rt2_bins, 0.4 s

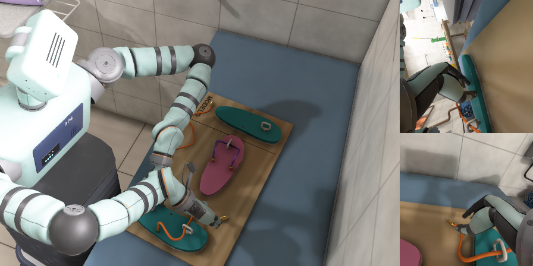R 571 80 853, 19 47 -86, 93 -37 0, 10, tips 13 23 105, 13 55 106, 5 37 62. L 409 36 836, 65 -41 -64, 54 84 0, 8, tips 13 -24 104, 13 -54 105, 5 -36 63. Base. Camera 768 -414 1874, -29 56 -78, 87 49 3

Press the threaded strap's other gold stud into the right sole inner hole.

0 129 127 127 128 128 122 222 128 128 128 128 128 128 128 128 128 128 128 128 128 128 128 229 128 128 128 128 128 128 128 128 128 128 128 128
